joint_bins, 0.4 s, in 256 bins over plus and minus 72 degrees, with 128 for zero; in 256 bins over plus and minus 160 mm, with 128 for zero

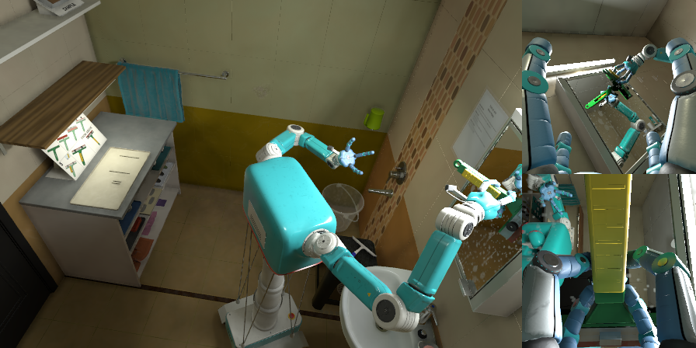R joints 123 109 -67 101 -84 51 -114, 413 -468 902, 98 18 2, 11 -70 71, 38, tips 0 -25 121, 26 0 122, 0 26 122, -26 0 121. L joints 59 53 -57 123 -122 -42 -66, 335 27 665, -11 -70 70, -99 6 -9, 126, tips 0 73 123, 73 0 123, 0 -73 123, -73 0 123. Torso joints 660. Base. Camera -512 -802 1541, 32 66 -68, 92 -37 7

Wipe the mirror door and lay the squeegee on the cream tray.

127 122 129 130 119 128 138 47 128 128 128 128 128 128 128 128 128 128 128 128 128 128 128 128 128 128 128 255 128 128 128 128 128 128 128 128 128 128 128 128 128 128 128 128
